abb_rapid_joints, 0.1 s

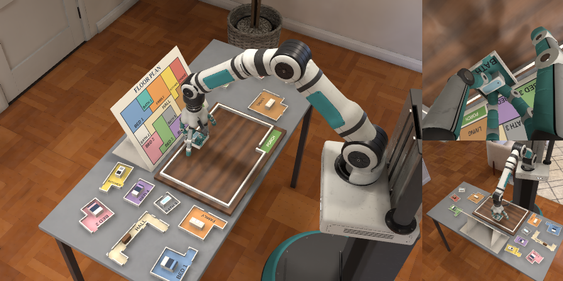R joints 19 43 88 -1 48 4, 632 -193 91, 0 -1 -100, 93 -38 1, 17, tips 0 -16 147, 89 -29 145, 10 14 146, -10 14 146, -89 -29 145. Torso joints 684. Base. Camera 359 1071 1505, 11 -66 -75, -99 -17 0
MoveAbsJ [18.5,43.4,87.8,-0.7,48.4,4.3], vmax, fine, tool0;
g_MoveTo 17.4;
Set_thumb [0.0,-16.5,146.5];
Set_index [89.2,-29.2,145.0];
Set_middle [9.9,13.6,145.9];
Set_ring [-9.5,13.9,146.0];
Set_little [-89.3,-29.2,145.0];
Set_torso [684.4];
Set_base [0.0,0.0,0.0];

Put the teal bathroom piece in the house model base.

MoveAbsJ [15.4,45.0,87.0,-0.2,47.9,6.0], vmax, fine, tool0;
g_MoveTo 2.4;
Set_thumb [0.0,-6.5,141.4];
Set_index [88.9,-29.0,145.2];
Set_middle [7.4,6.0,142.0];
Set_ring [-6.6,6.1,142.1];
Set_little [-88.9,-29.1,145.2];
